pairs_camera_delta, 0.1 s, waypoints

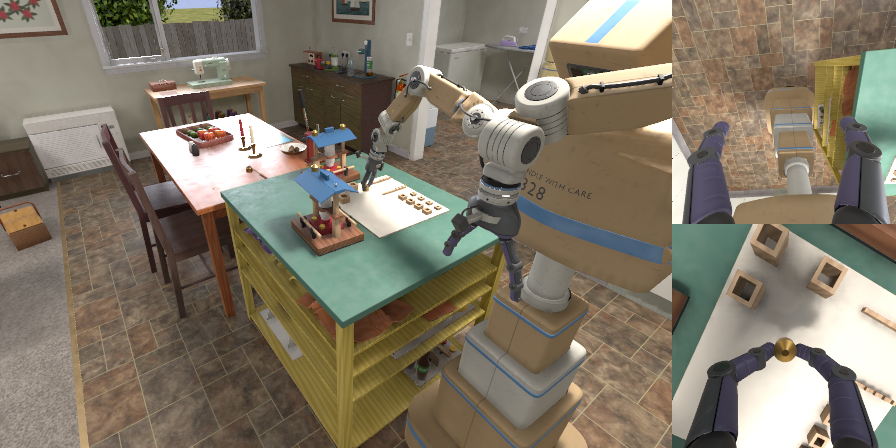R 129 -158 1548, -21 75 63, 52 -46 72, 19, tips 0 -17 145, 0 18 146. L 257 82 656, 2 85 53, -53 -44 72, 126, tips 0 75 146, 0 -74 147. Base. Camera 768, -2 -85 -53

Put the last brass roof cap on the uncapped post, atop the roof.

R: position x=-24 y=-21 z=-93 rotation rx=-0.1 ry=-3.8 rz=-2.5 grip=-14 thumb thumb_x=+0 thumb_y=+24 thumb_z=-12 index index_x=+0 index_y=-38 index_z=-21 | L: position x=+0 y=+0 z=+0 rotation rx=+0.1 ry=-0.1 rz=+0.1 | base forward=-1 left=-1 turn_left=+0.0
